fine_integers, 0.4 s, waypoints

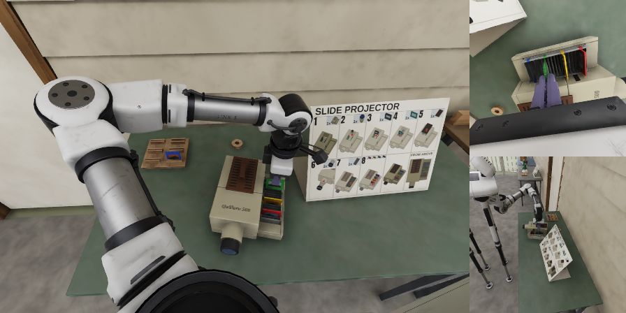R 553 -243 128, 1 0 -100, -88 47 -1, 2. Base. Camera 246 -24 620, 64 -20 -74, -30 -95 0
55263,-24267,12789,-16104,26916,-51,176,0,0,0

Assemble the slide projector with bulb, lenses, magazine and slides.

55301,-24168,11899,-16116,26913,-75,0,-4,-24,-2
